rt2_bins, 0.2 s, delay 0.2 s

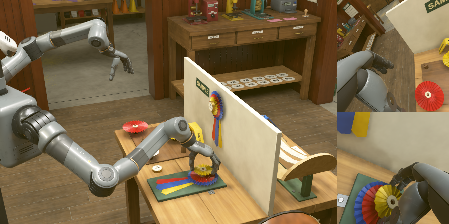R 556 -569 54, 0 0 -100, 66 -75 0, 69, tips 17 4 123, 27 89 125, 6 91 125, -16 83 121. L 604 -55 316, 0 0 -100, -100 0 0, 96, tips 17 13 122, 29 -106 123, 6 -107 125, -18 -107 121. Base. Camera -591 -1432 990, 67 61 -43, 67 -74 -2

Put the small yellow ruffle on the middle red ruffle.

0 128 129 124 128 128 128 111 128 128 128 128 128 128 128 128 128 128 128 128 128 128 128 128 128 128 0 128 128 128 128 128 128 128 128 128 128 128 128 128 128 128
